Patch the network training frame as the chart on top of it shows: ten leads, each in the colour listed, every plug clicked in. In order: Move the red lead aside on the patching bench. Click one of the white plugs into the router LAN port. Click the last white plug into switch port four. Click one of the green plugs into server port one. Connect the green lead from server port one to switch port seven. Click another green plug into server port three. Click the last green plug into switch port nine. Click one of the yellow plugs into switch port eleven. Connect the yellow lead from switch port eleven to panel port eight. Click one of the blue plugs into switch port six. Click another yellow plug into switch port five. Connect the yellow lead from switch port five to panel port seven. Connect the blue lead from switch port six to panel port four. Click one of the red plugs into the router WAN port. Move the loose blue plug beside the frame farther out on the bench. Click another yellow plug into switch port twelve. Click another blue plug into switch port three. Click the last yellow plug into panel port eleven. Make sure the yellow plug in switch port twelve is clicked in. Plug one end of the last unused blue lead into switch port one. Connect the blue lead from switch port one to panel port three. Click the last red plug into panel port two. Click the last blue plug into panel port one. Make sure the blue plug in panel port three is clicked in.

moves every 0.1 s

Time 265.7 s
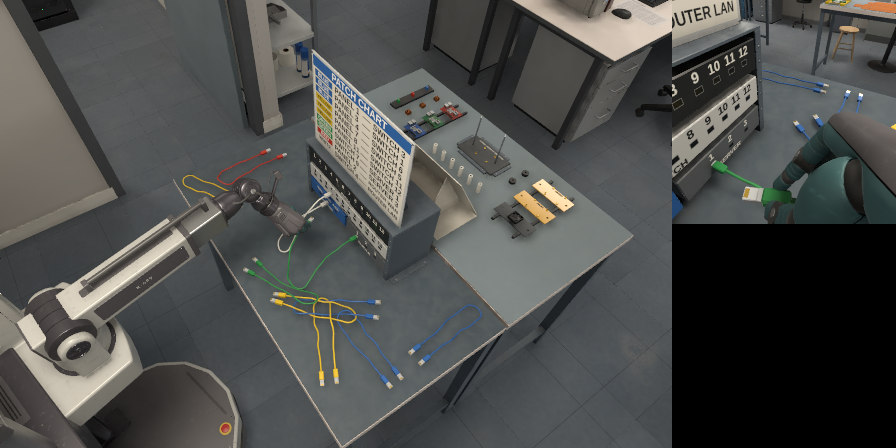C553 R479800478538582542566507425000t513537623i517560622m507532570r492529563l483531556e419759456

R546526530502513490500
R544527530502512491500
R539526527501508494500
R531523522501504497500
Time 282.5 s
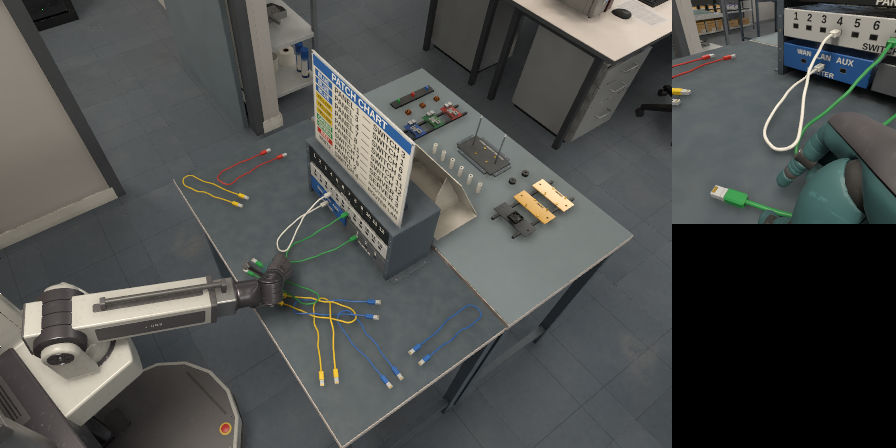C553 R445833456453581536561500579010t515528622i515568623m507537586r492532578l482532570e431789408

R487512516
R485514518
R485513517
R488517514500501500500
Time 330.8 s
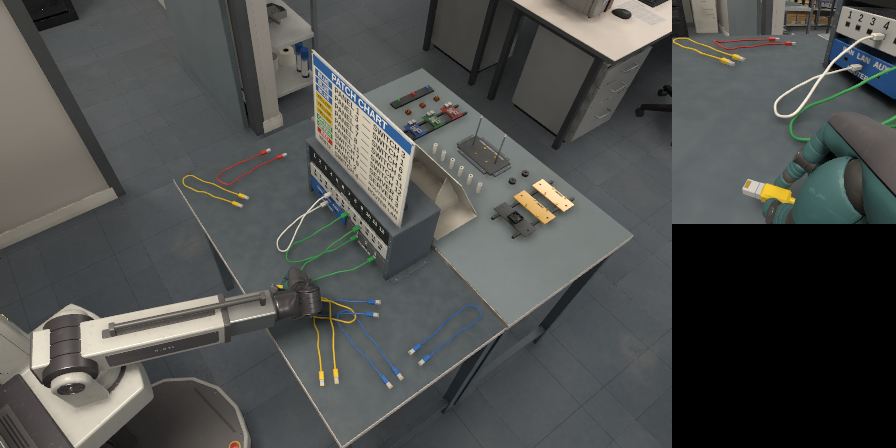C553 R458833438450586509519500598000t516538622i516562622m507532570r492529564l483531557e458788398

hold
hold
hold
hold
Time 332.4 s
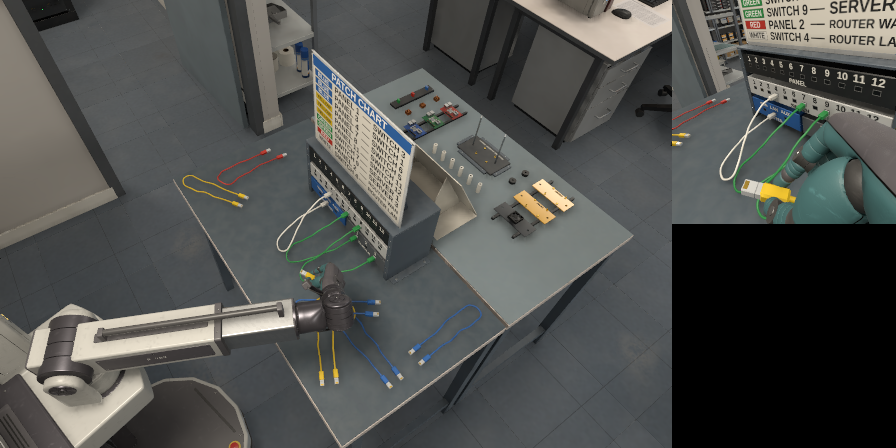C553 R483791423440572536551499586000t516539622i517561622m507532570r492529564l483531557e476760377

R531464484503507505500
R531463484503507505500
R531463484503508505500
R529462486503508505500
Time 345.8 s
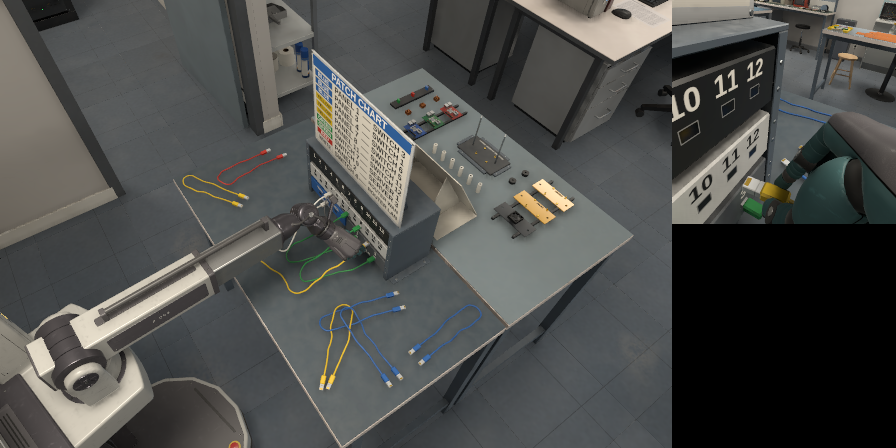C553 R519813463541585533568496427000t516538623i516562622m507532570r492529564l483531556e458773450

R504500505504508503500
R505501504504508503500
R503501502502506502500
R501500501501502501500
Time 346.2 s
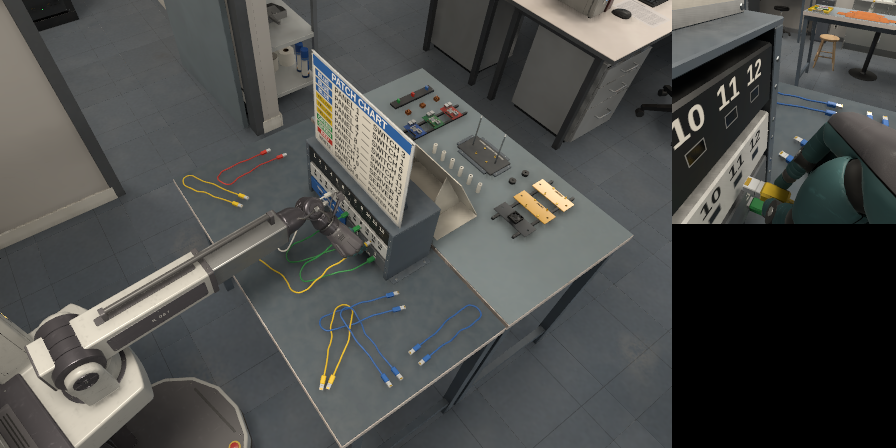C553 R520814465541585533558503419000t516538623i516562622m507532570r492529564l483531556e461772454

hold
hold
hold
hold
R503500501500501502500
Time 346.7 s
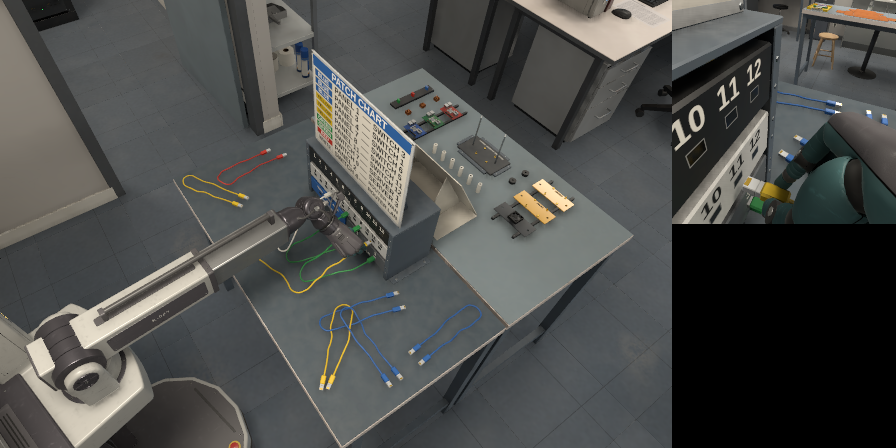C553 R520813465541585533559503419000t516538622i516562622m507532570r492529564l483531556e461772453

R505499503500502503500
R505499503
R503499502499501501500
R501500501
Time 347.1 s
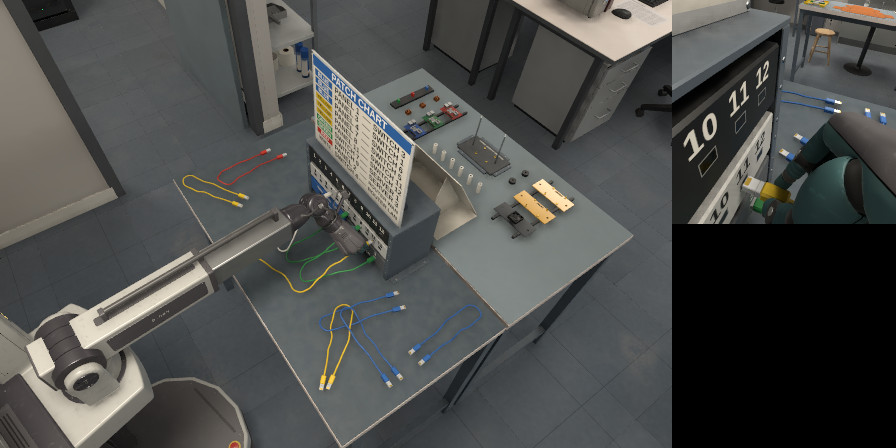C553 R522813466539586532556505418000t516538622i516562622m507532570r492529564l483531556e464771456

R501501502
R502502500
R503502498
R502500498
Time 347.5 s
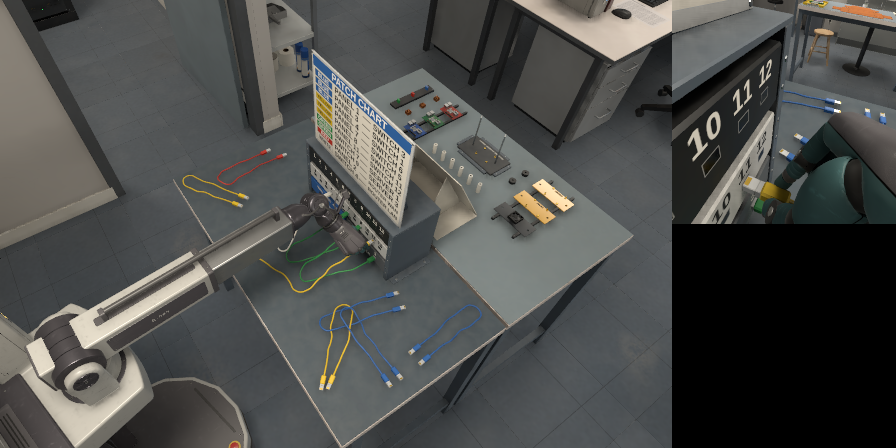C553 R522814466539587531556505418000t516538622i516562622m507532570r492529564l483531556e465771456

R501497500
R501496502
R500497503
R500501503
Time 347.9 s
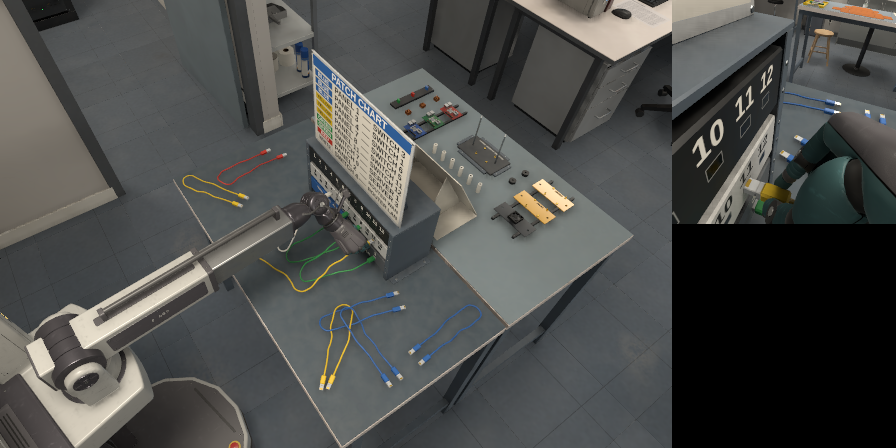C553 R522813466539587531556505418000t516538622i516562622m507532570r492529564l483531556e465770456

R501503501
R502503500
R503502499
Rt503513495
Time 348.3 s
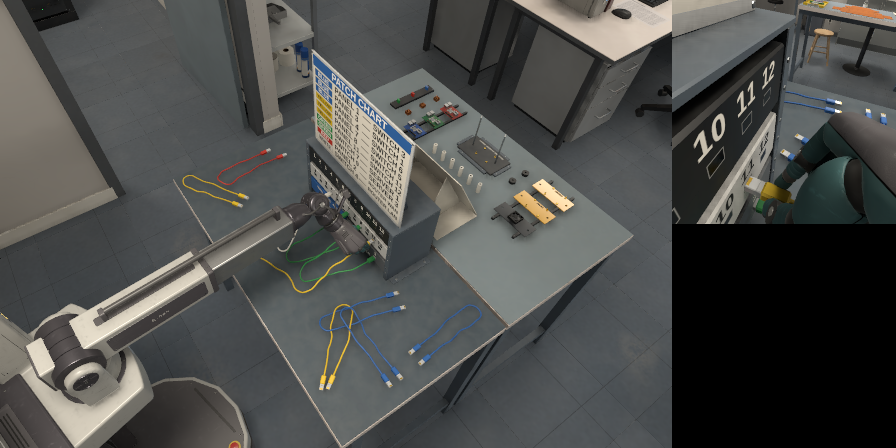C553 R523814466539587531556505418000t516538622i516562622m507532570r492529564l483531556e465771456

R502499501t503516494i502484496
Rt504519492i503481494
Rt505522490i504478493
Rt505525488i505476491
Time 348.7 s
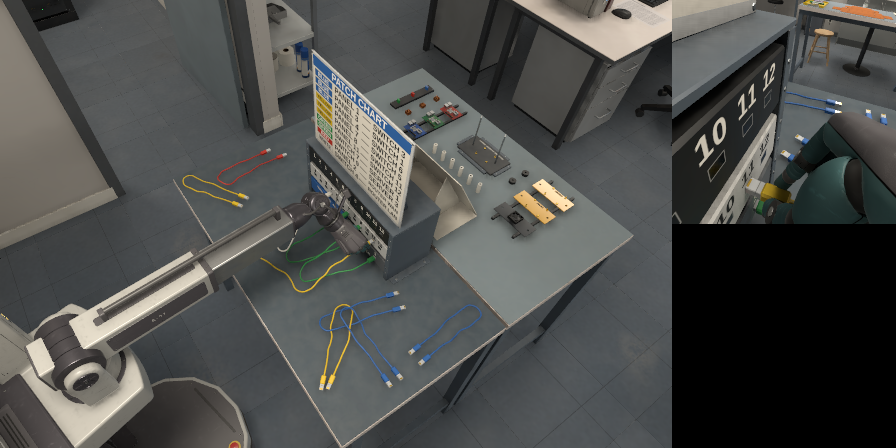C553 R523813466539587531556505418000t516538623i516561622m507532570r492529564l483531556e465771456

Rt505528486i505473490
Rt505529485i506472489
Rt506534481i507467485l500500501
R501500501500500496500t507539475i509461480
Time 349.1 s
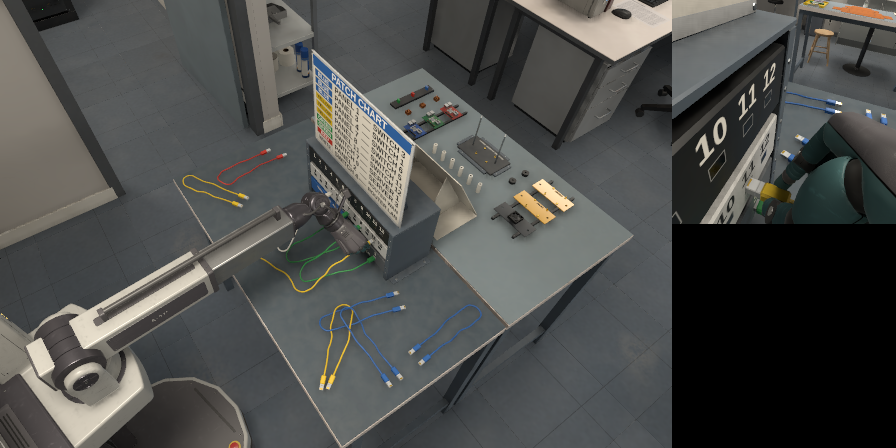C553 R523813466539587531556505418000t516538622i516561622m507532570r492529564l483531556e465771456

R501500502501501490500t507540474i509460479
R501502501508501482500t508543472i510458476l501500501
R500504499516501474500
R499504498520501471500t508540476i509460479
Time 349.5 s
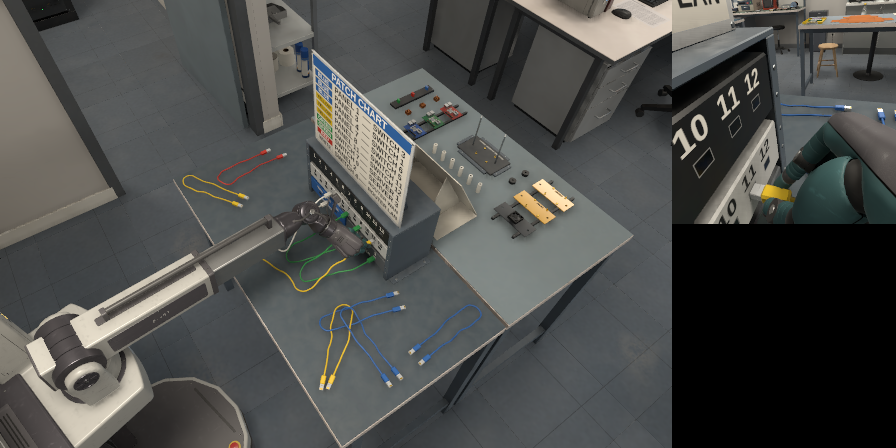C553 R523813466560570540556500417000t515539622i516560622m507532570r492529564l483531556e456780452

R499503500520501473500t507533482i507467485m500500499r500500498l501500499
R501502501514501483500t506526488i504476491
R503500503507501494500t503528487i504477492
R504499504503502500500t505532484i505472489l500500501
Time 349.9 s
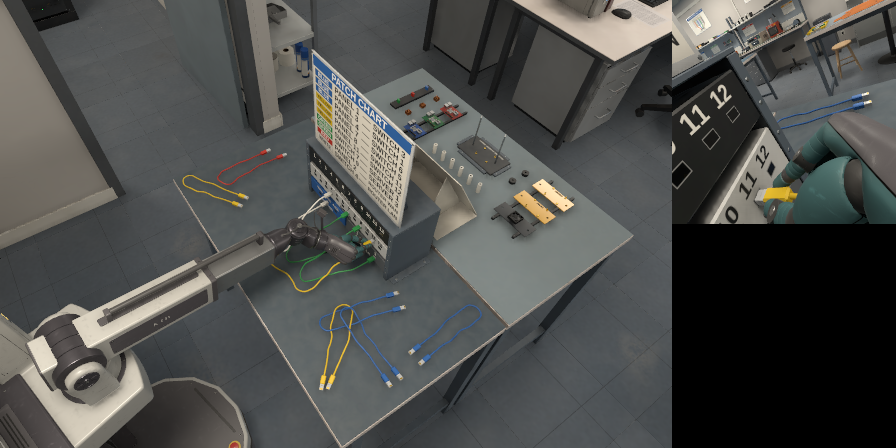C553 R523814467575543551555504417000t514539623i517561622m507532569r493529563l483531555e450791448

R504499506503502502500t506535481i505467486r499500500
R504500507503502503500t508539477i507464483
R504500508503502503500t509542473i508460479
R505501508503501502500t510544470i509456476l501500501
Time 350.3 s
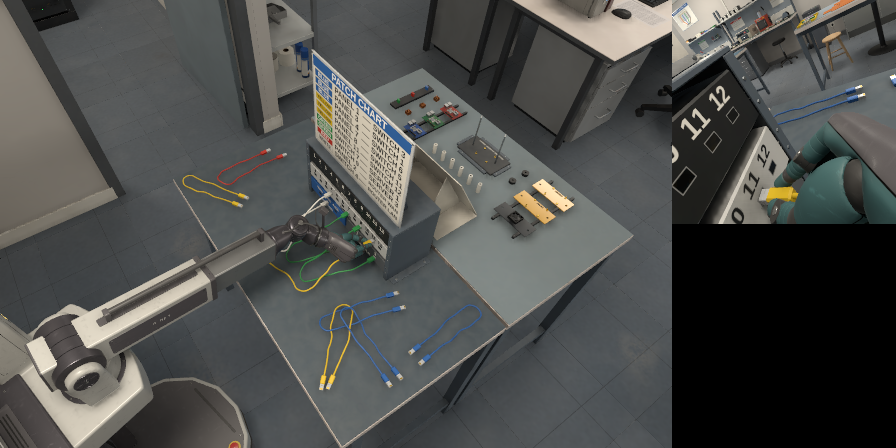C553 R524813468575543550552509415000t512540622i516562622m507532570r492529563l483531556e451789450

R507502506503501501500
R509502504502501501500i510455475m501500500
R509501503501500501500i510454475
R507500505
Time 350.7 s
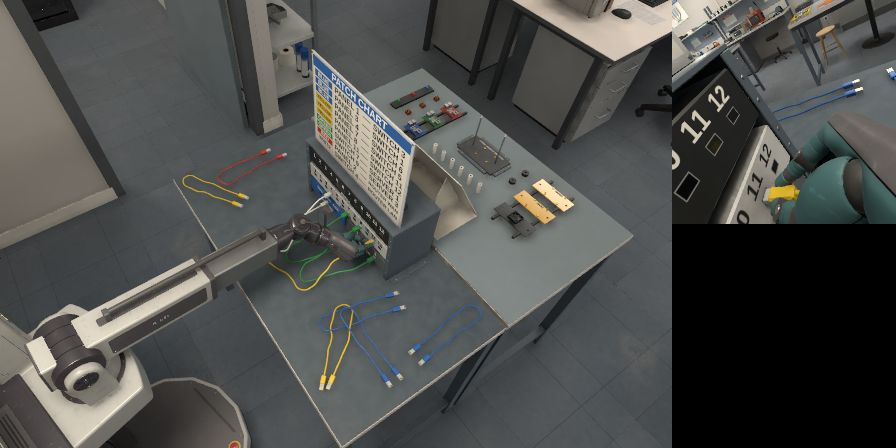C553 R525813468575543550550513414000t510542621i516563622m507533570r492529564l483531556e453789451

R505499507
R504500509
R503502509
R504502507
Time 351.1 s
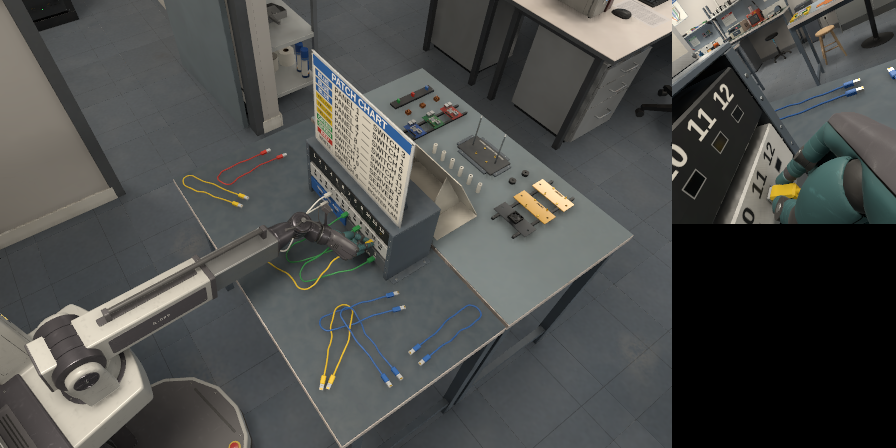C553 R525813469575543550550513414000t510544621i515566623m507533570r492529564l483531556e453788452

R506502504
hold
hold
R504502501495496497500
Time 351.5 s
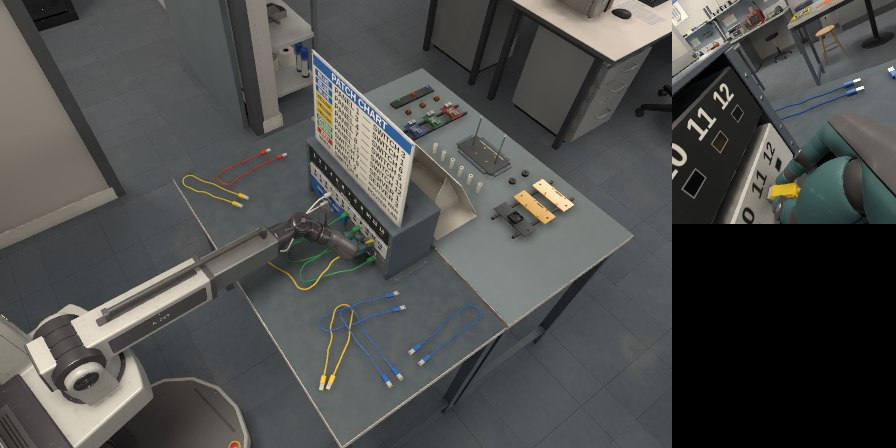C553 R525813469575543550550513414000t510544621i515565623m507533570r492529564l483531556e453789452

R503502498490494494500
R501502497493496496500
R500501496
R500500497499499500500
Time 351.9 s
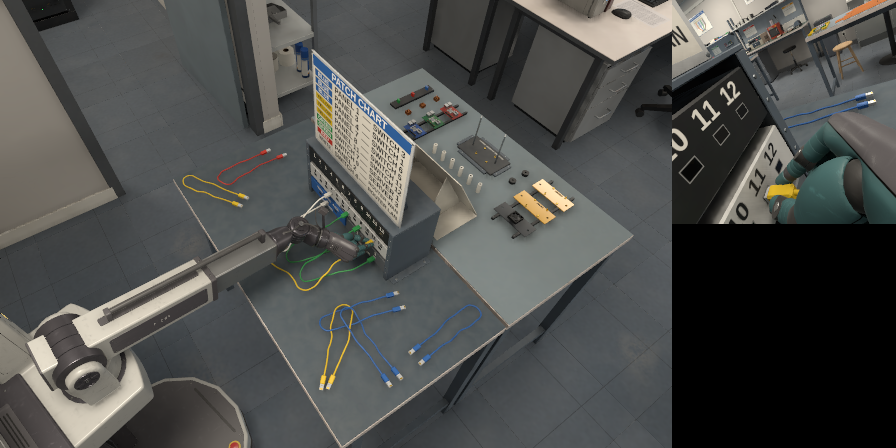C553 R525813468575543551555502417000t512543621i515565623m507533570r492529564l483531556e451791450

hold
hold
R500499497t509537475i509456478m500500501r500500501l500500502
R499499497t506518489i505473491m500500506r500500504l501499505
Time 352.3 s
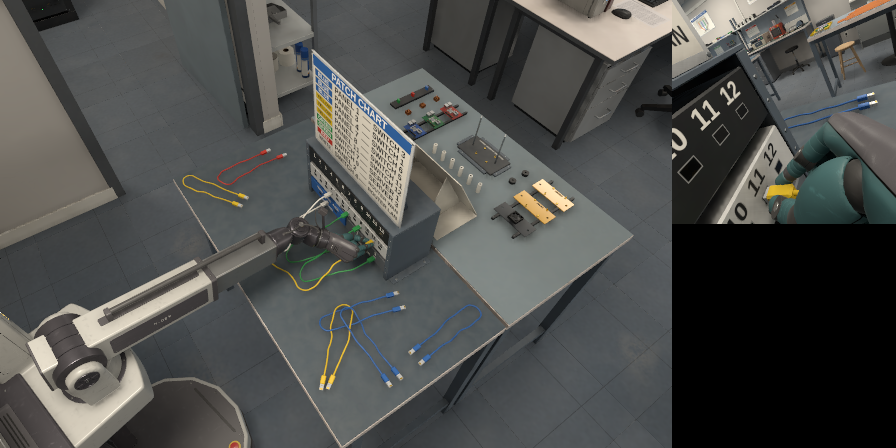C553 R525813468574543551556502417000t513542622i515564623m507533571r492529565l482531557e451791449

Rt503494499i501495499m499502512r500501510l500501510
R498498497t502486500i499504500m499503514
R497497497t502487500i499506501r499501506l500501507
R495495496t501489501i499506501m500501505r499501504l500501503
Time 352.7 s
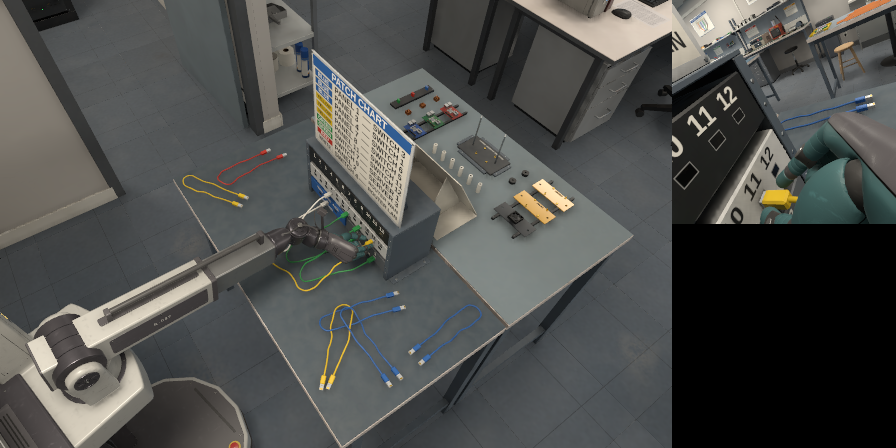C553 R524813467574543551556502417008t515528622i515568623m506536585r492530575l482531566e450790448

R488490493499499501500t500496500i500502500m500501502r500501503l500501503
R479487490498496502500t500501500i500499500r500501502
R466496494493485504500t500502500l500501502
R456508501488473507500t500501500r500501501l500500502
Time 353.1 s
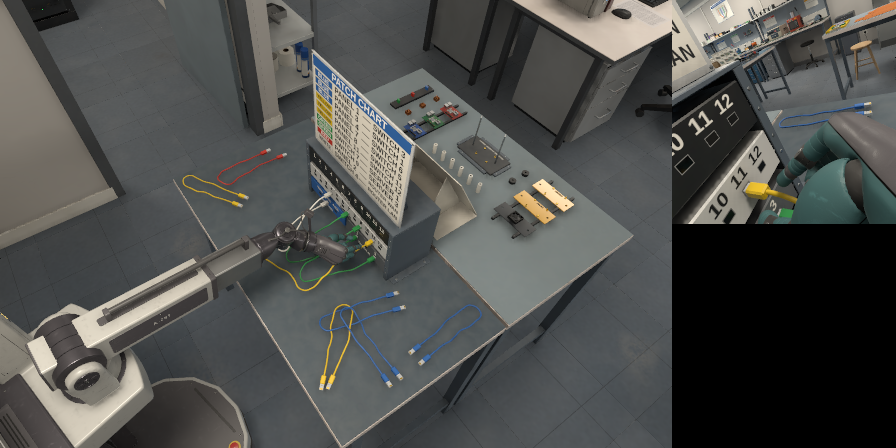C553 R514810464567548556564500423010t515527622i515568623m506536586r491531577l482532569e442786441

R452514504486468508500
R452516505487466508500
R453516505487466507500l500500501
R454514506488466506500
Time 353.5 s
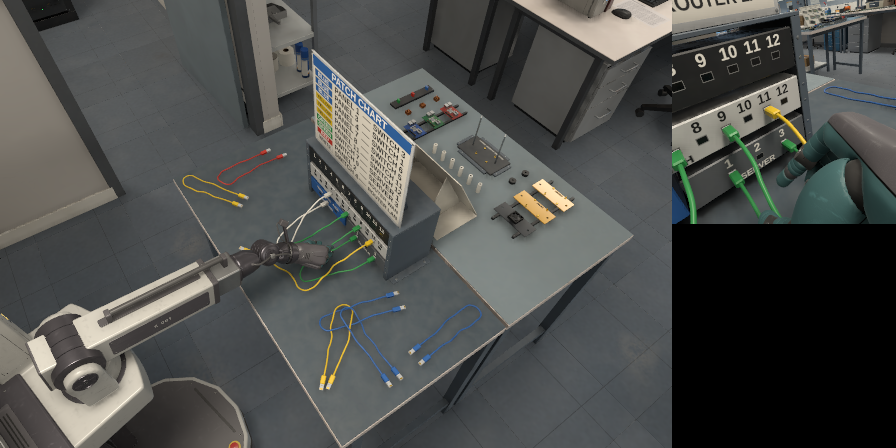C553 R489818467526568568595496468010t515527622i515567623m506537586r492532578l482532570e430784426

R456514506490466505500
R458513505491466504500
R459513504493465504500
R459512504495463504500
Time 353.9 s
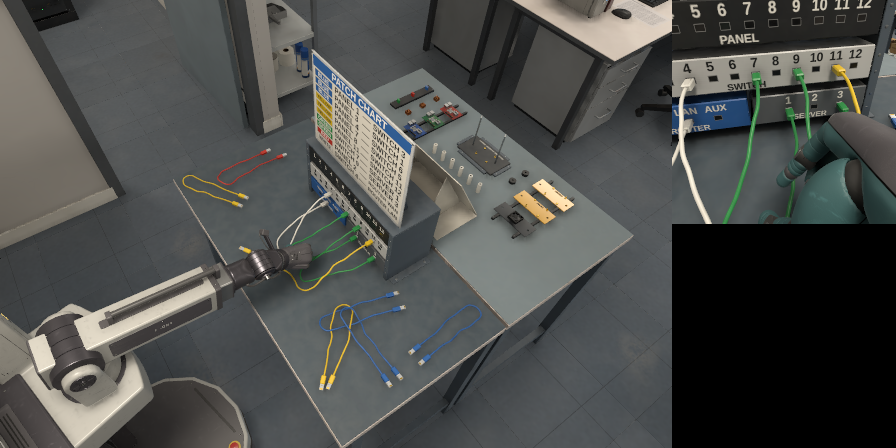C553 R471823468494577564599499511010t515527622i515567623m506537586r492532578l482532570e426784417

R459511505497461502500
R459511504499461502500
R459512504500462502500
R459513504500462501500
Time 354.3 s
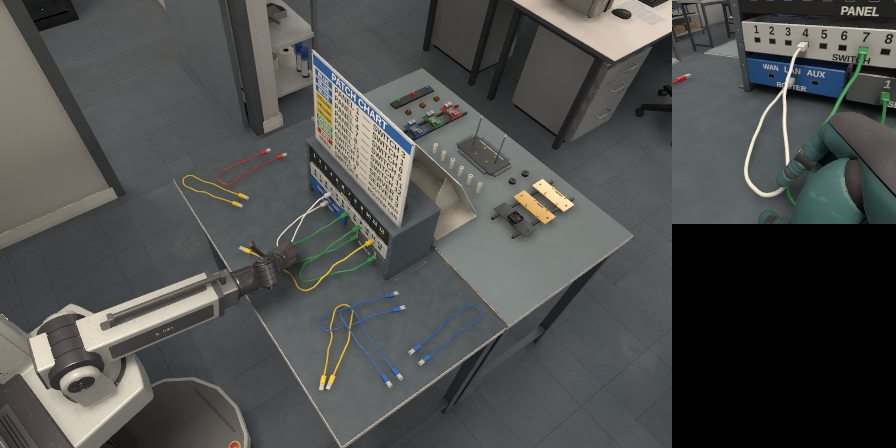C553 R449829470458579544573501568010t515527622i515567623m506537586r492532578l482532570e430786413

R463513503501465500500
R468511502502470500500
R479507501501480500500
hold
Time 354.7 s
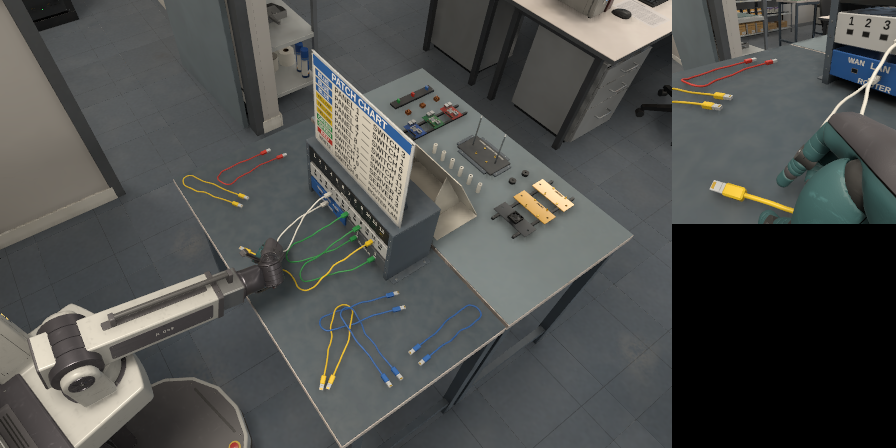C553 R436833470446579528545499589010t515527622i515567623m506537586r492532578l482532570e433791416

hold
R501500501500499501500
hold
hold
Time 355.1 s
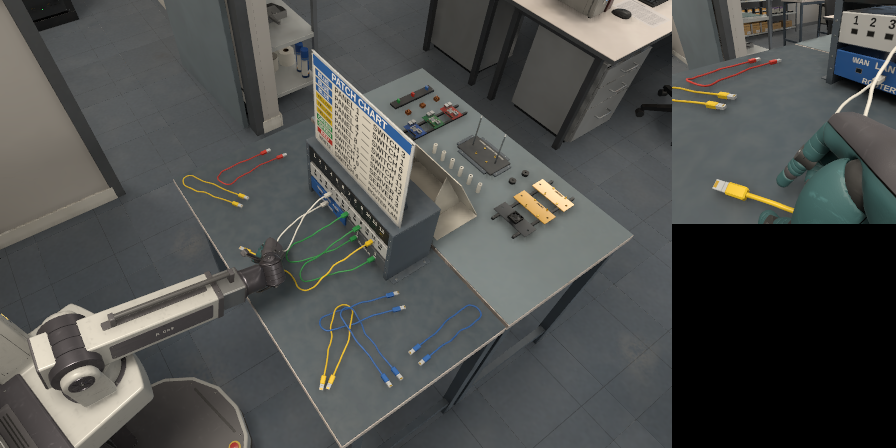C553 R436833470445579527544500590010t515527622i515567623m506537586r492532578l482532570e434791417

R495504505502501499500
R486509513506502497500
R481512517508503496500
R481512517508503496500
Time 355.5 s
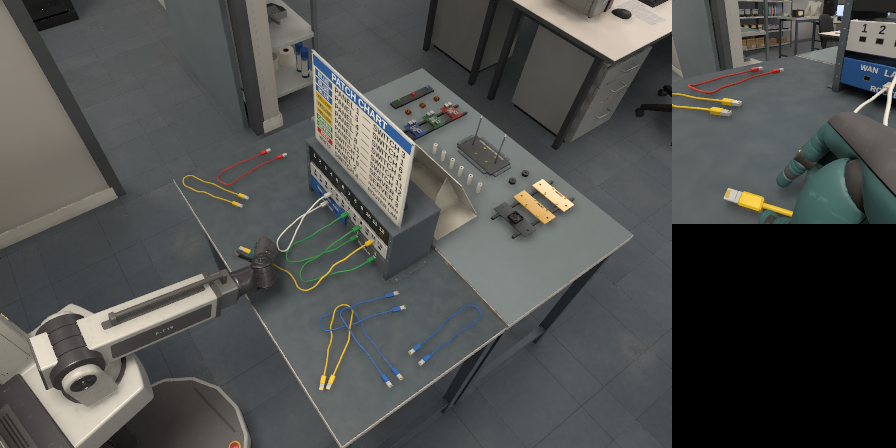C553 R430837476449579535546490588010t515527622i515567623m506537586r492532578l482532570e427795418

R483515514507503497500
R487520511505502498500
R493517507503501498500
R498509503
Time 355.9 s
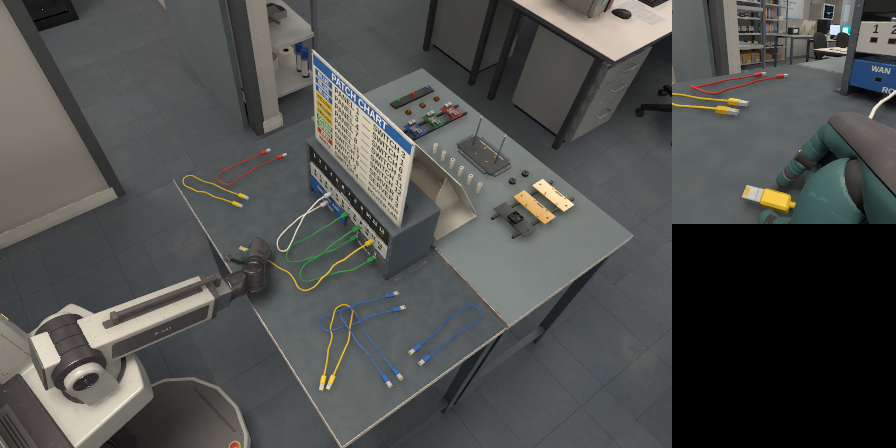C553 R425843480453578542548483586009t516528621i515568623m506537586r492532578l482532570e420803420

R500504500
hold
Rt497498501
hold
Rt497497502i500498500
Rt498501501i501495499
Rt498502501i501494499
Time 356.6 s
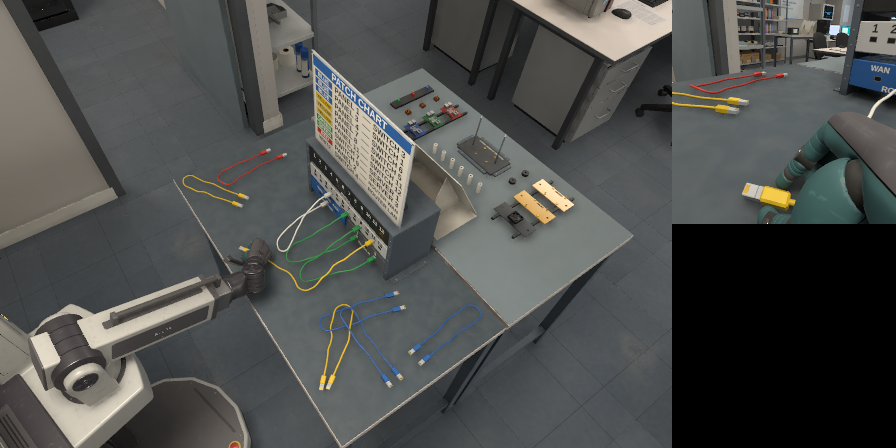C553 R425844479453578542548483586006t517530622i515565623m506537586r492532578l482532570e420803419

Rt498503501i501497500
Rt498504500i500502500
Rt498504500i500501500
Rt498505500i500498500
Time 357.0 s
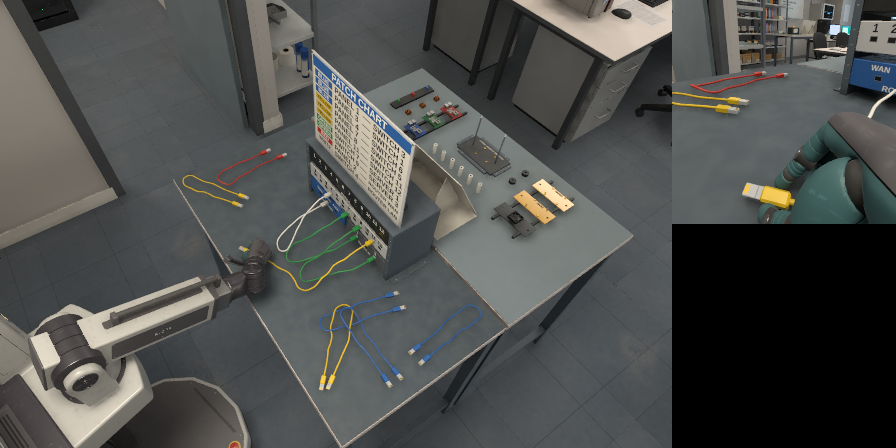C553 R425844479453578541548483586003t518532622i516563622m506537586r492532578l482532570e420803419

Rt497505500i500498500
Rt497505500i499500500
R501502502t497506500i500498500
Rt497506499i501495499
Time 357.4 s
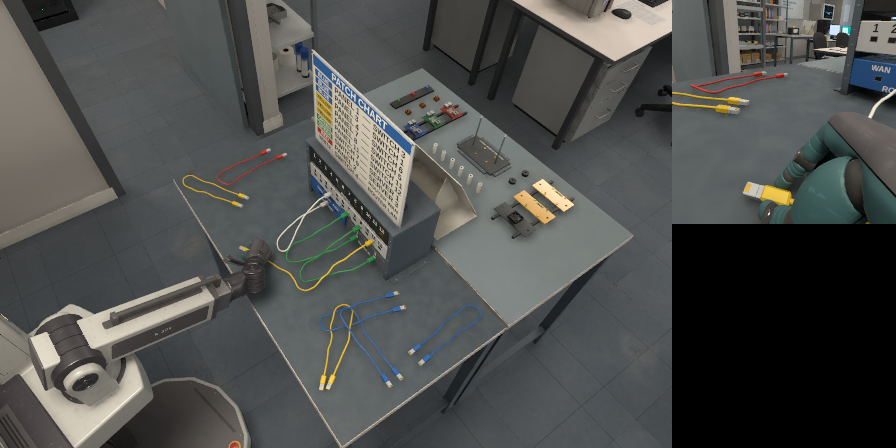C553 R425844480453578542548483586000t518535623i516563622m506537586r492532578l482532570e420803419

Rt497504498i500498499
Rt498515493i502486496m500499498r500499497l501500498
Rt500526487i504475492m500498496r500499496l501499496
Rt501530484i505469488m500498496r500499496l502499496
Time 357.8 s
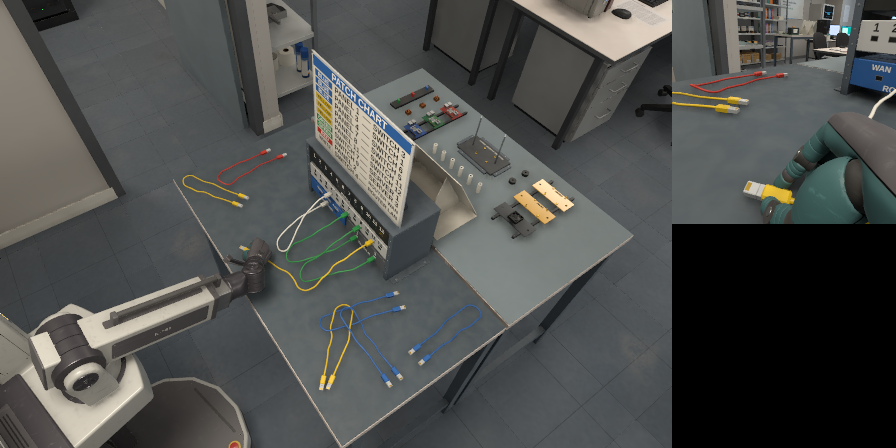C553 R425844480453578542548483586000t518538621i517561622m506535584r492531576l482532567e420804420

R501498500t501528486i505470488m500498496r500499496l502499496
R501493500t500520491i502479492m500498496r500499496l502500496
R501485500t499513495i501486496m500499496r500499496l501499496
R501479500m500499496r500499496l501499496
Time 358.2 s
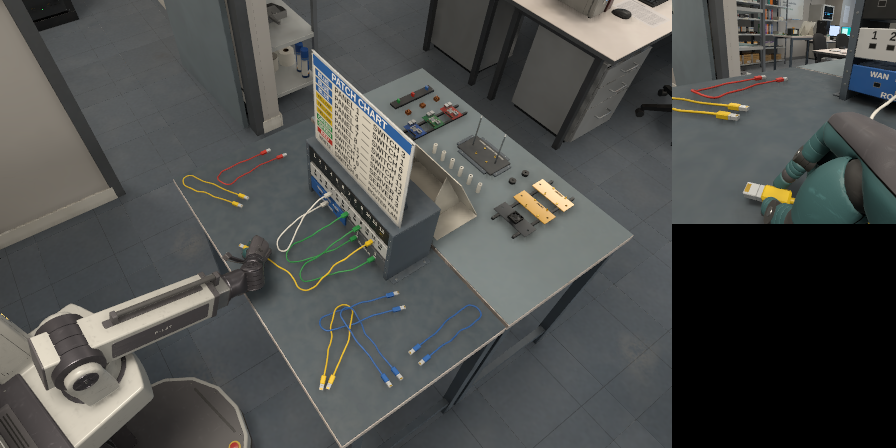C553 R425839480453578542548483586000t517538622i516562622m506533579r492530572l484530562e420801419

R501479500t500513495m501499496r500499496l500499496
R501482501m501499496r500499496
R500489501m500499496r500499496
Rm500499496r500500496l500501499
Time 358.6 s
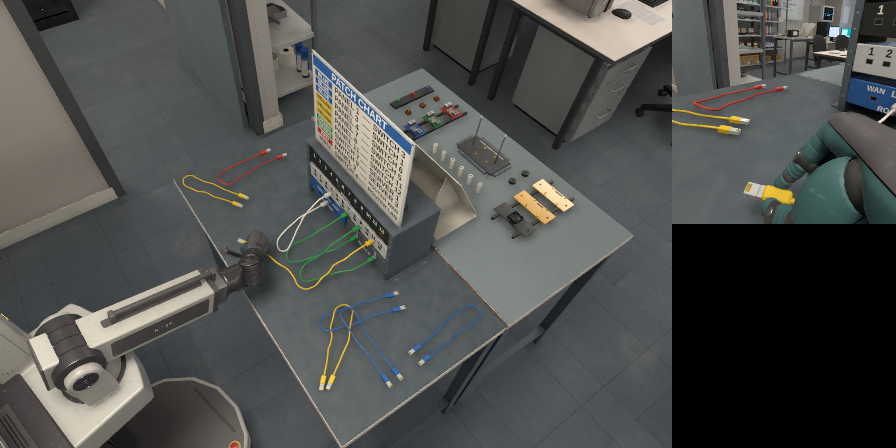C553 R425833480453578542548483586000t517538622i516562622m507532574r492528567l483530558e419794419

R501500500
Rt501513495m500500497r500500497l500501499
hold
R501500500m500501498r500500497
R508493499496503504500
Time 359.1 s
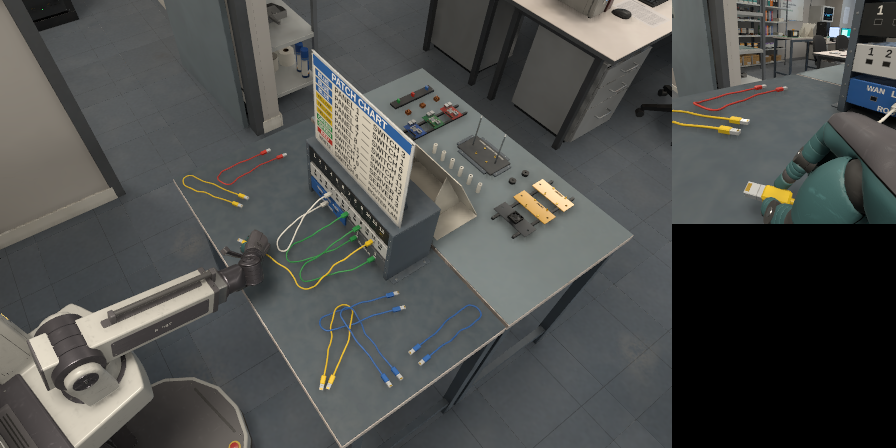C553 R425833480453578542548483586000t518537622i516561622m507532570r492528565l483531557e419794419

R518483498490508508500
R524473496485513509500
R526467493483517510500t501515494i502483495
R526465491483520509500t502519492i504480494
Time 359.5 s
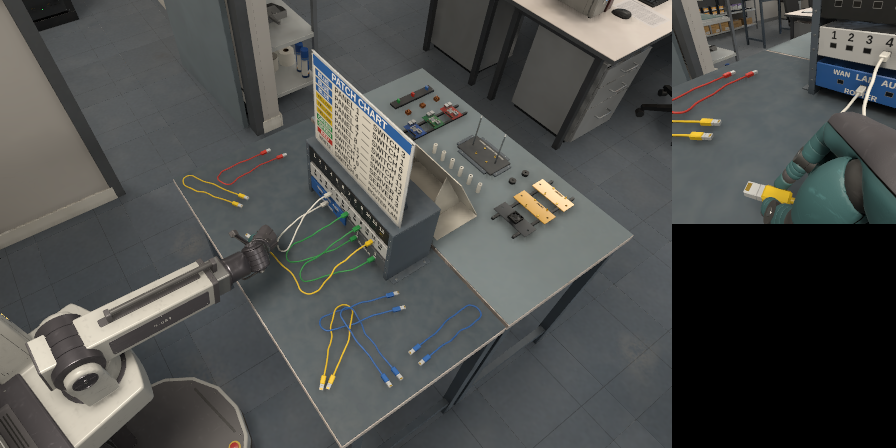C553 R434822478449579535564507577000t518537622i516561622m507533570r492529564l483531557e424780422

R525465491482521508500t502522490i504477492
R524465490482521508500t502525488i504474490
R524465490483521508500t503527486i503471488
R526467492485522507500t504529485i503469487
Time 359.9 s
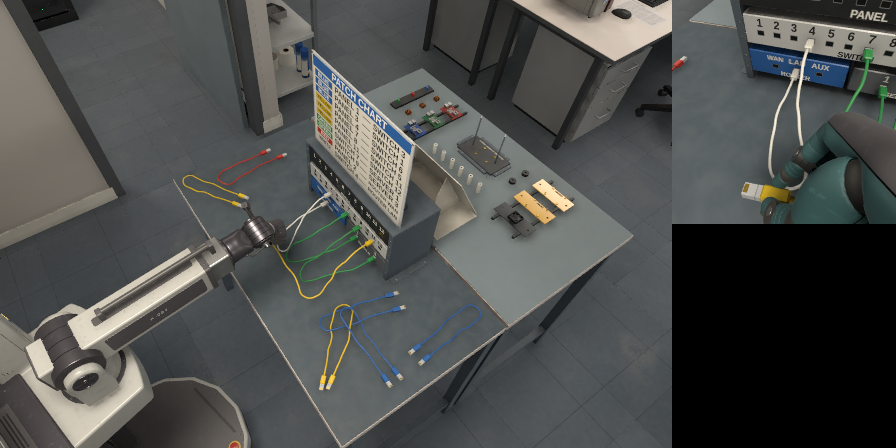C553 R444807473450581531581532548000t518538622i518560622m507533570r492529564l483531557e428761426

R528471495487524504500i504470487
R530479498492526499500
R531488502498527494500
R532492505500527492500
